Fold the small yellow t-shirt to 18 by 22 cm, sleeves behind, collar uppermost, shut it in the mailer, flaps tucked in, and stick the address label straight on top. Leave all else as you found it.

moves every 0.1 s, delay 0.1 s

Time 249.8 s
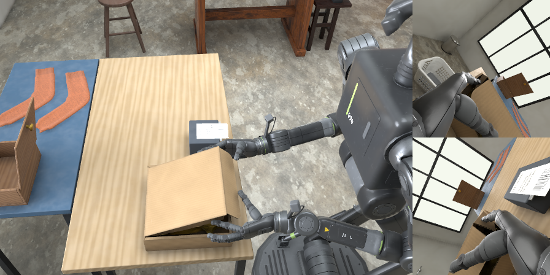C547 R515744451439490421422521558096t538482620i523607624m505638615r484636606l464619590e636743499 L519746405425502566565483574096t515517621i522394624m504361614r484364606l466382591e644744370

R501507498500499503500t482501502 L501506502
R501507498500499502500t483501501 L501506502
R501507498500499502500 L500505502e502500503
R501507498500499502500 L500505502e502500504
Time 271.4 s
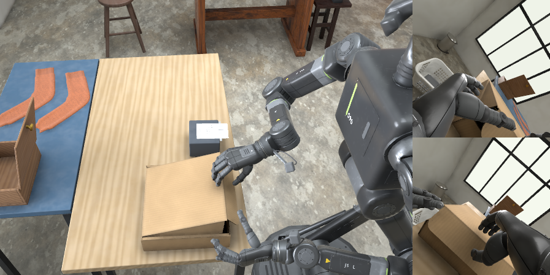C547 R519740427461591489412459475046t515517624i521578625m504578625r488578621l472580609e569728514 L516749388430502572570484569081t559513616i522413628m504422625r487421622l472395602e642742352

Lt516497492i500503499
Lt516497491i500504499
Lt514497491i500505499
L498500499500501500500t513497491i500505499
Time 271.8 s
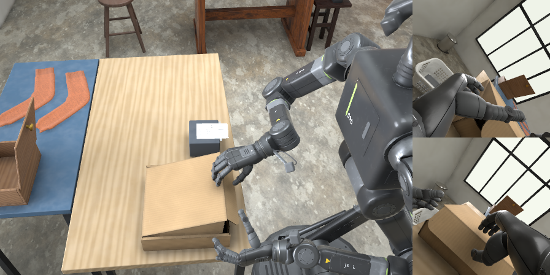C547 R519740427461591489412459475046t515517624i521578625m504578625r488578621l472580609e569728514 L516749388430502572570484569075t580510605i521419626m504422625r487421621l472395602e642742352

L496500498t513496490
L493501497499503500500t512496490
L490501496498504500500t512495488
L487502495498505501500t512494487
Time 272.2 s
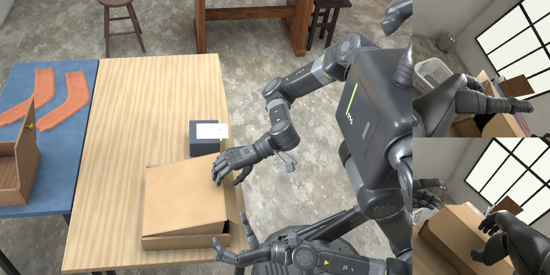C547 R519740427461591489412459475046t515517624i521578625m504578625r488578621l472580609e569728514 L515750387432502574572484567068t596505592i521422626m504422625r487421621l472395602e639741348

L484502494498505501500t511495487
L481503494497506500500t509495489
L478503493496508500500t508494487
L475504493496509501500t508493486
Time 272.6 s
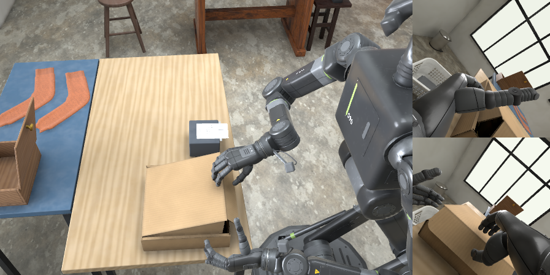C547 R519740427461591489412459475046t515517624i521578625m504578625r488578621l472580609e569728514 L508751385438504579578487562061t609498576i521422626m504422625r487421621l472395602e629740339

L472504493496509501500t507494487
L470505494495509501500t505495489
L469505495495509500500t505494488
L467505496495509500500t505493487
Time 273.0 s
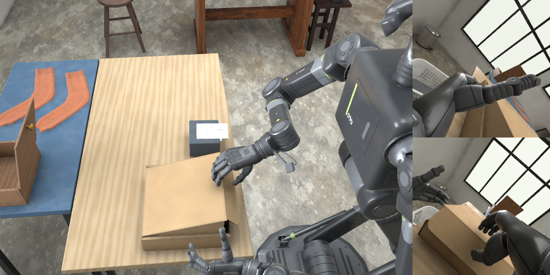C547 R519740427461591489412459475046t515517624i521578625m504578625r488578621l472580609e569728514 L498753383448507585585491553054t617491562i521422626m504422625r487421621l472396602e617737332

L464505496496509500500t504494487
L460506497496509501500t503494488
L457507498495509501500
L457507500495509501500
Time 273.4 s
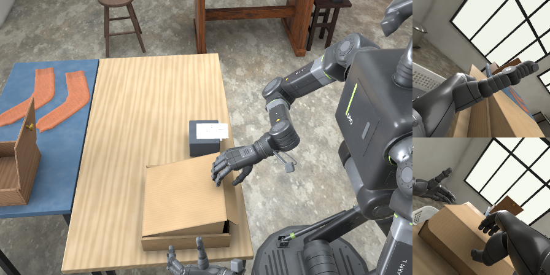C547 R519740427461591489412459475046t515517624i521578625m504578625r488578621l472580609e569728514 L482756381461512591592495540045t623482543i521422626m504422625r487421621l471396602e592730330

L458506500495509500500
L462506501495509500500
L467505501495509501500
L476504505495507501500
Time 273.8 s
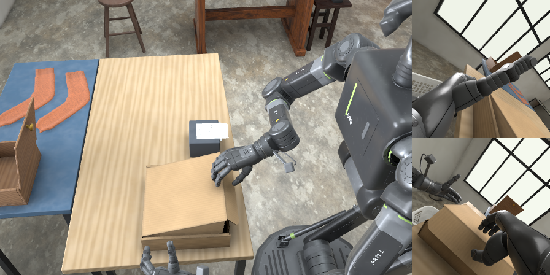C547 R519740427461591489412459475046t515517624i521578625m504578625r488578621l472580609e569728514 L467759382472517595596498529044t623481541i521422626m504422625r487421621l471397603e576725336

R501500500 L483502511497504500500
R500501500 L489502516
R500501500 L493501520
R499501501 L496501521
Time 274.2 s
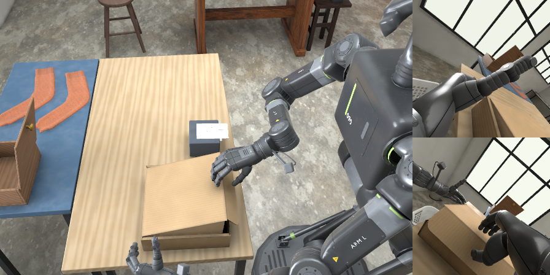C547 R518741426461591489412459475046t515517624i521578625m504578625r488578621l472580609e569728514 L459761387479520596598500522044t623481541i521422626m504422625r487421621l471397603e562719349

R499502501 L499500520
R499502501 L501500517
R499502500e498498502 L502499512
R499501500 L504499508
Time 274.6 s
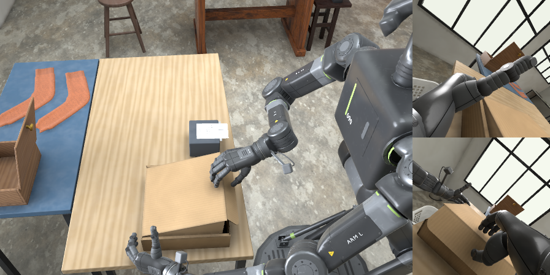C547 R517742427461591489412459475046t515517624i521578625m504578625r488578621l472580609e569728514 L458761394479520596598500522044t623481541i521422626m504422625r487421621l471397603e562721351

R499501500 L505499505
R500501500 L506499503
R500501500 L505499501
hold
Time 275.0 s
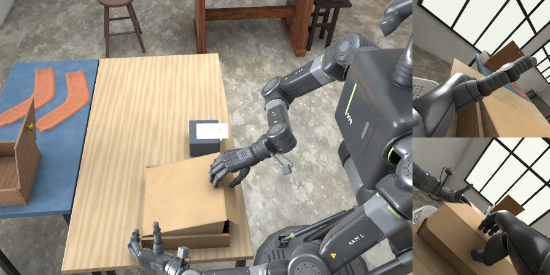C547 R517743427461591489412459475046t515517624i521578625m504578625r488578621l472580609e569728515 L460761396478520596598500522044t623481541i521422626m504422625r487421621l471397603e564722349

L502499500
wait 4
L501498500
R502498500 L502498500
hold
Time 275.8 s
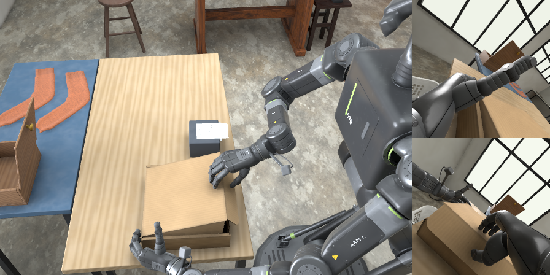C547 R517743427461591489412459475046t515517624i521578625m504578625r488578621l472580609e569728515 L460761396478520596598500522044t623481541i521422626m504422625r487421621l471397603e565722349

hold
hold
L501498501
R500499500 L502498501
R499500500
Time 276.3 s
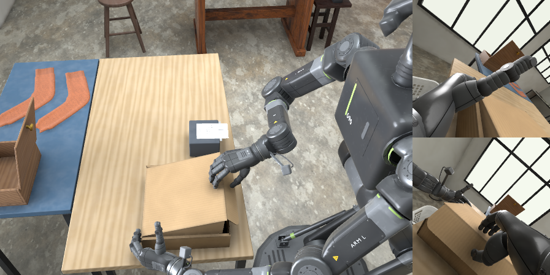C547 R517743426461591489412459475046t515517624i521578625m504578625r488578621l472580609e569728514 L460761396478520596598500522044t623481541i521422626m504422625r487421621l471397603e565723348

R497500500 L502499500
R496500500 L502498500
R496500500
R496500500 L502499501
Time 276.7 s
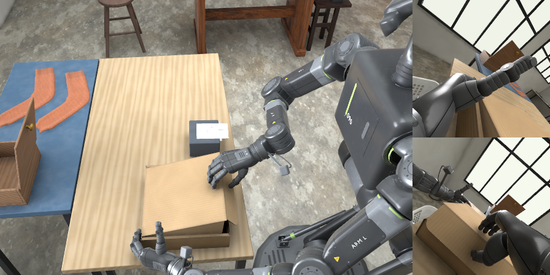C547 R515743426461591489412460475047t515515624i521578625m504578625r488578621l472580609e568728514 L461761396478520596598500522044t623481541i521422626m504422625r487421622l471397603e566723348

R495500500 L503499501r500501500
R495500500t500502500 Lr500502500
R495500500t500503500 L503499501i499500500m500501500r501503500
R495500500t500504500 L503499501m499502499r501505500
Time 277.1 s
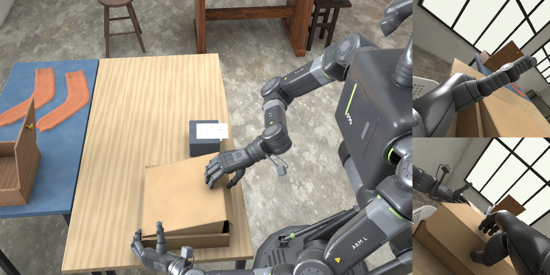C547 R513744426461592489412460475050t515513625i521578625m504578625r488578621l472580609e568727514 L461761396478520595598500522045t623481541i521422626m504421626r487420622l471397603e566723347

R495500500t500505500 L503499501m499503499r501506500
R495500500t501507500 L503499501i499502499m499504499r500507499
R495500500 L504499501i500501499m500505499r500507499
R495500500t501509499 Li501501500m501505500r499507498
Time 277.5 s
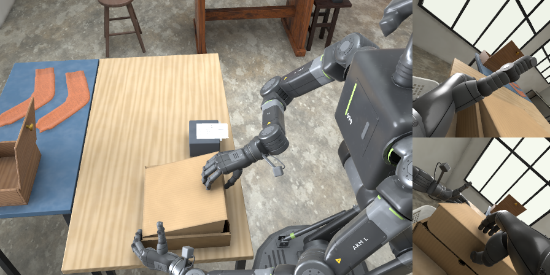C547 R511744426461592489412460475051t514512625i521578625m504578625r488578621l472580609e567727514 L462761396478520595597500522043t623481541i520423625m503423625r488422622l471397603e567723347

R496500499 Li502500501m502504500
R497499499t502510499 L503499502i501500500m502503500r500505499
R498499500t503510499 Lm502501500r501504500
R498499500t503511499 Li499500500m501500500r501503500
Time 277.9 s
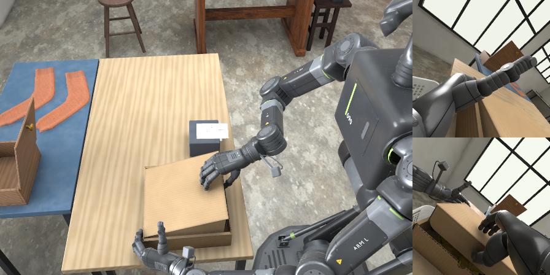C547 R510745426461592489412460474049t513513624i521578625m504578625r488578621l472580609e567727514 L462761396478520595597500522043t623481541i522423625m505423625r487423621l471397603e567724346

Rt504511499 Lm499499499r501502500
Lm497499499r501502500
Rt504511500 Lm496500499
Ri500499500 Lm496502500r501504500
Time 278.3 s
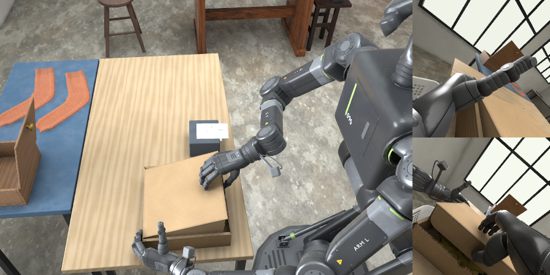C547 R510745426461592489412460475047t515516624i521578625m504578625r488578621l472580609e567727514 L462761396478520595597500522045t623481541i521422626m503421625r488420622l471397603e567724346

Li500502500m498504500r500505500
Lm501505500r500506500
Li501504499m504506500r500507499
Lm505507500r500508499
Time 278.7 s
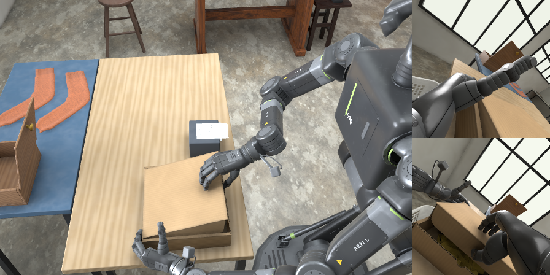C547 R510745426461592489412460475046t515517625i521577625m504578625r488578621l472580609e567727514 L462761396478520595597500523044t623481541i521422625m503422626r488421622l471397603e567724346

Lm505507499r500508498
R500500500500500502500 Li500502500r499507498
R501501500t502509499 Li499500500m501503498r499505498
R501503500499500502500 Li498498501m497501498r500503499
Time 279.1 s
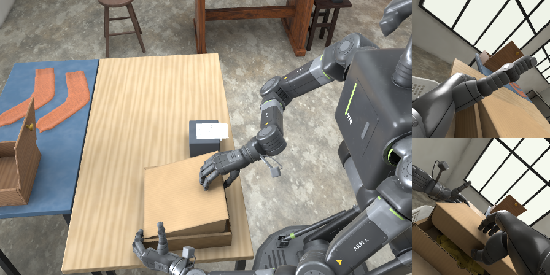C547 R510745426460591490413459474045t515517625i521577625m504578625r488578621l472580609e567727514 L462761396478520595597500522041t623481541i521424625m508425625r487424621l471397603e567724346

R501504500499500503500 Li498497501m495498498r501501501
R501505500t502508499 L503500502i500498500m495497499r502499502
R501506500500500503500t502507499m500499500 Li501500500m494497501r502499502
R501506500500500503500 Lm496498502r502499501
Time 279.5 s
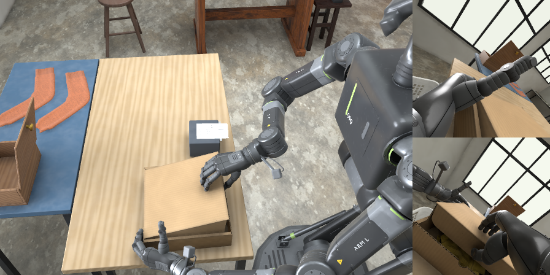C547 R510746426457590489414456475045t516518624i521578625m504578625r488578621l472580609e569728514 L463761396478520595598500522045t623481541i521421625m501420624r488420623l471397603e568724346

R501506500500500503500t501506499 Li501501500m499501503r500501500
R502506500500500502500e502501502 Li501503500m503502501r500503499
R502506500499500502500t500505499m500498500 Li500504499r499504498
R501505500499500502500 Li500505499m503503498r499504498
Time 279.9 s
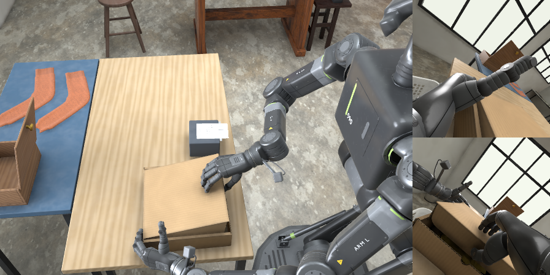C547 R510748426454588488416452475046t516517624i521578625m504578625r488578621l472580609e570729515 L463761396478520595598500522045t623481541i522422625m503420626r488420622l471397603e568724346

R501505500500500502500 Li499505499m504505497r499505498
R501504500 Lr499505498
R501503500500500501500t500506499i501498500m500498500 Li499503500m502505497r499505499
Li499501501m500503499r500504500
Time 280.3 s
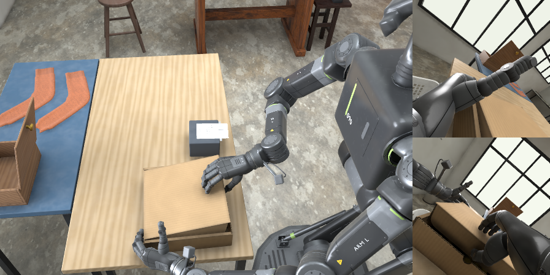C547 R511750426452587488417451475046t515516624i521577625m504578625r488578621l472580609e572729515 L462761396478520595598500522042t623481541i521424625m506424624r487423620l471397603e568724346

Li500499501m497502501r501503501
Ri500499500m500498500 Li500497501m495500503r502501502
Li501497501m495500503r502501502
Rt500507500 Li501499500m495499502r502499502
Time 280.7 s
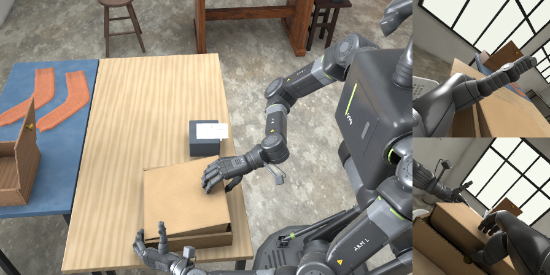C547 R511750426452587488417450475046t515516624i521577625m504578626r488578621l472580609e572729515 L463761396478520595598500522044t623481541i521422626m502423626r488422623l471397603e568724346

R500500500 Lm498499500r501499501
Rt500504500i500502500m500501499r500503500l500503500 Li500501499m502499499r500500499
R502501501t500497500i499509500m500507499r500508500l500509500 Lm503501498r500500498
R504501501t500490500i499515499m500514499r500512500l500511499 Lm504502498r499499498
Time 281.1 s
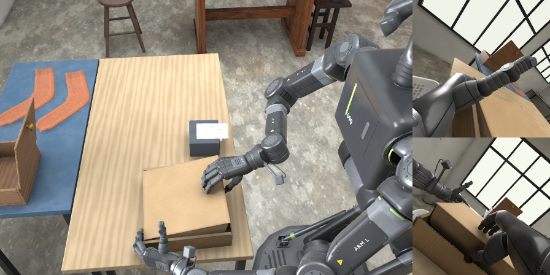C547 R511750426452587488417450475050t515515624i521581626m504580625r488581621l472584609e572729515 L463761396478520596598500522045t623481541i521421626m502421626r488420622l471397603e568724346

R505501502t500489500m500511500 Li499502499m504503497r498500498
R505501502t500491500i500505500r500505500 Lm504504497r498502498
R505501502l500502500 Li500501500m503504499r500502500
R506501502t500498500i500498501 Lm500502501
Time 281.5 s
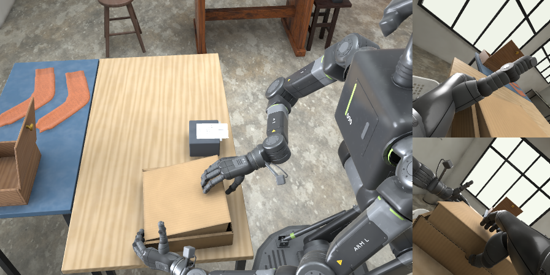C547 R512751427452587488417451475073t515503624i521592625m504591625r488590621l472592608e573730516 L463761396479520596598500522042t623481541i520423625m507424623r486421620l471397603e568724346

R506501502 Li500499501m496501503
R505500502 Li500499500m495500503
R504500501 Lm495499502
R503501501500500499500 Lm495497501
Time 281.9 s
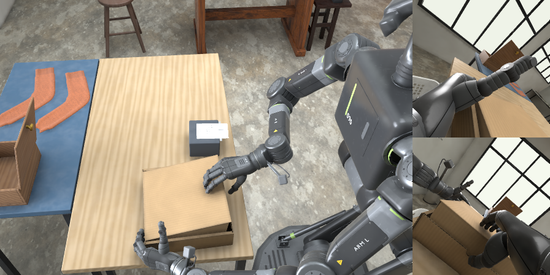C547 R514751427452587488417450475073t515503624i521591626m504591625r488590621l472591609e574730517 L463761396479520596598500522043t623481541i521423625m502423627r487422621l471397603e568724346

R502502500 Lm500498499
R502503500500501498500i501499500 Lm503499498
R502505500500501498500
R502505500501501497500i501498500m500499501
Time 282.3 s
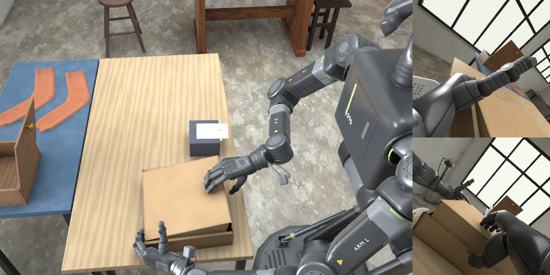C547 R515753427454588489416452476074t515503624i521592626m504591625r488590621l472591609e575731516 L463761396478520596598500522044t623481541i521423625m503422625r487422621l471397603e568724346

R502505500i500497500
R502504500500500498500
R502505501500500497500
R502505501500501497500m501498500
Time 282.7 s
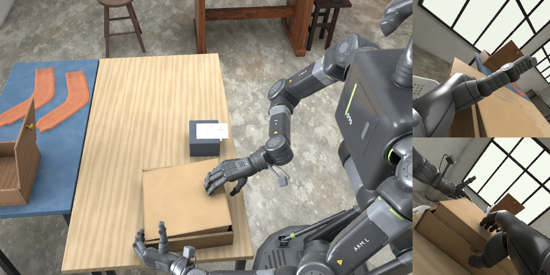C547 R515755427457589489414455476073t515503624i521591625m504591626r488590621l472591609e575731516 L463761396478520596598500522044t623481541i521423625m504422625r487422621l471397603e568724346

R502505501500501498500
R502505500500501498500e497499499
R502504500501500497500e497498499
R502505500501500497500e498499499
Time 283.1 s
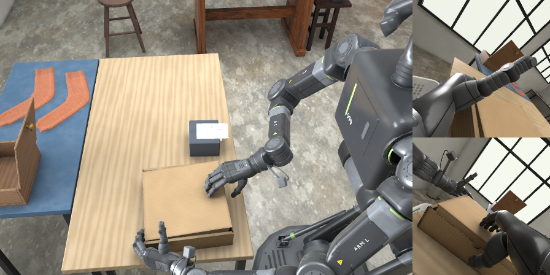C547 R516757427459591490412458477073t515503624i521590625m505591626r488590621l472591609e574731515 L463761396478520596598500522044t623481541i521423625m504422625r487422621l471397603e568724346

R502505500500501497500m500497500
R502505500500501497500
R502504500
R503505501500500498500m499496500
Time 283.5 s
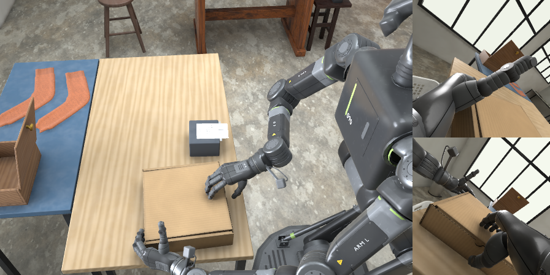C547 R516759427462592491411461477073t515503624i521590625m505591626r488590621l472591609e574731515 L463761396478520596598500522044t623481541i521423625m504422625r487422621l471397603e568724346

R502504501500500498500m499496499
R501502500i500501500
R501501500
hold
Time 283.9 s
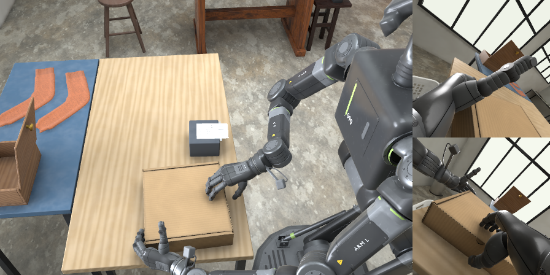C547 R517760427463593491410462477073t515503624i521590625m503591625r488590621l472591609e575731515 L463761396478520596598500522044t623481541i521423625m504422625r487422621l471397603e568724346

hold
hold
Rm500496501
Rm501496501
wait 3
R501498500t500505500i500495500m500493500r500494500l500494501 L500497499
R502496500500501500500t500511500i500489500m500489500r500489500l500489501 L499496499
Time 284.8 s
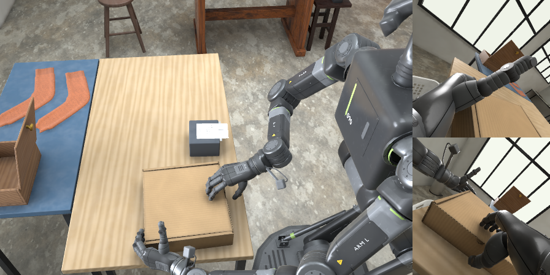C547 R517760427463593491410462477072t515503624i521590625m504590625r488590621l472591609e575731515 L463761396478520596598500522044t623481541i521423625m504422625r487422621l471397603e568724346

R502492501500501502500t500512500i500488500m500488500r500488500l500490500 L497494498
R503490502t500511500i500488500m500488500r500488500 L497493498
R503488502499500503500t500510500i500489500m500488500r500489500l500493499 L497491497
R504488503499501504500t500509500i500495500m500495500r500495500l500496500 L498490497498501501500
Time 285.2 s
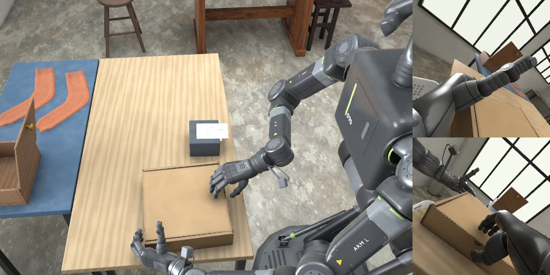C547 R517757428461592491411460478041t515518625i521573626m504574626r488573622l473577609e575731515 L461758395478520596598500522044t623481541i521423625m504422625r487422621l471397603e567722345

R505488504499501506500t500503500i500496500m500495500r500497500l500496500 L500487498496502503500
R507490506499501507500t500503500m500498500l500497500 L501485498495503505500
R508493509499502508500t500504499i500496499m500497499 L502483498494503505500
R510494512499502510500t500502500i500499500m500499500r500499500 L502481499493504506500
